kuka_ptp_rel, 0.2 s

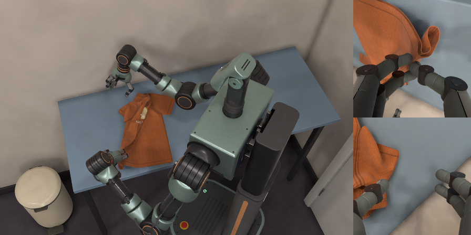R joints 44 -14 73 -1 -106 0, 642 -86 110, 17 19 -97, 97 13 20, 65, tips 0 -42 146, 12 41 147, -12 41 147. L joints 7 25 117 63 -103 -100, 441 190 87, 10 -57 -81, 61 68 -41, 0, tips 0 4 143, 12 -8 145, -12 1 143. Torso joints 671. Base. Camera -171 758 1616, 28 -47 -84, -86 -52 1

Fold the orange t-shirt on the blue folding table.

R: PTP_REL {A1 -0.09, A2 -0.04, A3 -0.69, A4 0.02, A5 0.21, A6 -0.91}
R: GRIP(56.4)
R: SET_thumb({thumb_x 0.0, thumb_y 5.1, thumb_z 0.0})
R: SET_index({index_x 0.0, index_y -5.4, index_z 0.0})
R: SET_middle({middle_x 0.0, middle_y -5.4, middle_z 0.0})
